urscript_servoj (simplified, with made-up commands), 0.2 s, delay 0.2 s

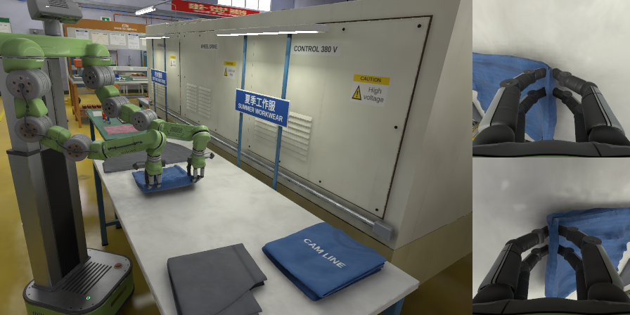R joints -24 -3 52 54 143 138 20, 446 30 60, -19 20 -96, -68 68 27, 3, tips 18 -6 146, 18 14 147, -18 12 147, -18 -8 146. L joints -7 35 28 28 124 129 -86, 599 175 61, -19 19 -96, 68 -68 -27, 5, tips 18 7 146, 18 -14 146, -18 -13 146, -18 9 146. Torso joints 734. Base. Camera 1103 -1133 667, -21 92 -33, 97 24 5
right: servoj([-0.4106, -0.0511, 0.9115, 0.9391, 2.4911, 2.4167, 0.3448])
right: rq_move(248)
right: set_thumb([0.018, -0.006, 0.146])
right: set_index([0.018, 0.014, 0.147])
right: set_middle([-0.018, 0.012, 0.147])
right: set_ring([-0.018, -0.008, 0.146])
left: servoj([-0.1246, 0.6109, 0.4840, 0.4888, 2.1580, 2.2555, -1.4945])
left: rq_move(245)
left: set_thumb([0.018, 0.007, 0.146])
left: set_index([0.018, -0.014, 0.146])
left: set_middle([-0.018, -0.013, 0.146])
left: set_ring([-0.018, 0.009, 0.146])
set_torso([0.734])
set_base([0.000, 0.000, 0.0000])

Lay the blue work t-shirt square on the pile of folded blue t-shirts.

right: servoj([-0.4099, -0.0496, 0.9046, 0.9382, 2.4962, 2.4084, 0.3494])
right: rq_move(255)
right: set_thumb([0.018, 0.020, 0.130])
right: set_index([0.018, -0.027, 0.122])
right: set_middle([-0.018, -0.030, 0.121])
right: set_ring([-0.018, 0.031, 0.121])
left: servoj([-0.1245, 0.6133, 0.4791, 0.4832, 2.1679, 2.2416, -1.4836])
left: rq_move(255)
left: set_thumb([0.018, -0.020, 0.130])
left: set_index([0.018, 0.024, 0.124])
left: set_middle([-0.018, 0.024, 0.123])
left: set_ring([-0.018, -0.027, 0.122])
set_torso([0.781])
set_base([0.000, 0.000, 0.0003])
